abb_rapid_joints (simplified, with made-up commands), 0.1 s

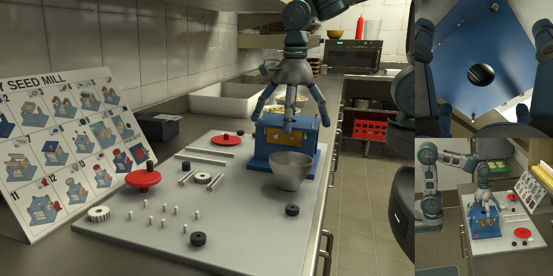R joints 65 -62 -4 122 0 63 83, 416 -163 986, 0 0 -100, 8 -100 0, 160, tips 0 -94 158, 93 0 158, 0 94 157, -93 0 157. Torso joints 572. Base. Camera 308 717 1199, 35 -89 -30, -93 -37 1
MoveAbsJ [64.9,-62.5,-4.5,122.0,0.1,62.6,82.9], v10, fine, tool0;
g_MoveTo 160.4;
Set_thumb [0.0,-93.9,157.7];
Set_index [93.3,0.0,157.7];
Set_middle [0.0,94.0,157.3];
Set_ring [-93.4,0.0,157.4];
Set_torso [572.4];
Set_base [0.0,0.0,0.0];

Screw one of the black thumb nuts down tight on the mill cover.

MoveAbsJ [64.8,-62.4,-4.6,121.8,0.1,63.0,82.9], v10, fine, tool0;
g_MoveTo 159.9;
Set_thumb [0.0,-94.4,157.1];
Set_index [93.2,0.0,157.8];
Set_middle [0.0,94.3,157.2];
Set_ring [-93.8,0.0,157.4];
Set_base [0.2,0.0,0.0];
